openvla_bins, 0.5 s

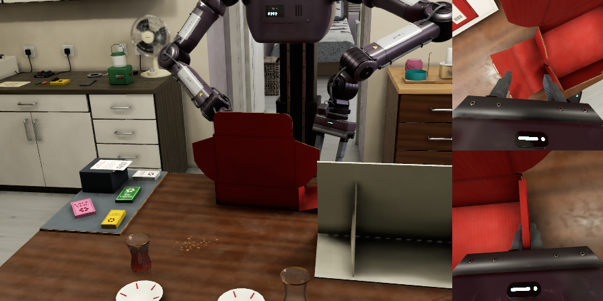R -8 115 1481, -9 98 -15, -96 -5 28, 9. L 289 25 1372, -16 97 19, -70 -25 67, 60. Base. Camera 658, -5 -93 -35

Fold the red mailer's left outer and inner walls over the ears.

128 128 128 128 128 128 12 152 134 120 152 65 149 140 128 128 128
